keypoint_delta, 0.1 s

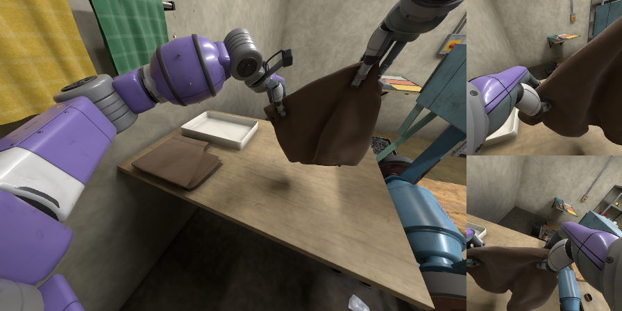R 278 73 379, -5 97 24, 58 -16 80, 3, tips 15 33 125, 22 52 126, 4 51 126, -13 49 123. L 151 180 459, 43 90 1, -37 18 -91, 3, tips 18 -40 123, 21 -59 126, 3 -57 125, -13 -52 122. Base. Head 31 37. Camera 423, 0 60 80, 100 0 0

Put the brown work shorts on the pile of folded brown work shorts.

R503506496498497513493498505t505535484i497479490m501489494r500498499 L508487512485507514483507505t502475488i499519492m501510495r500502499 B500500500 E499500
